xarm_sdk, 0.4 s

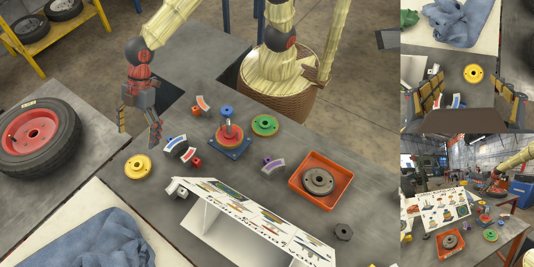R 727 -112 171, 47 8 -88, 16 -99 0, 118. Camera 961 457 935, -38 -44 -81, -62 77 -12
arm.set_servo_cartesian([726.9, -111.6, 170.9, -179.9, -28.7, 9.1])
arm.set_gripper_position(762)

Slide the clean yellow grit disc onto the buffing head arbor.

arm.set_servo_cartesian([750.7, -139.0, 97.6, -179.9, -29.5, 5.0])
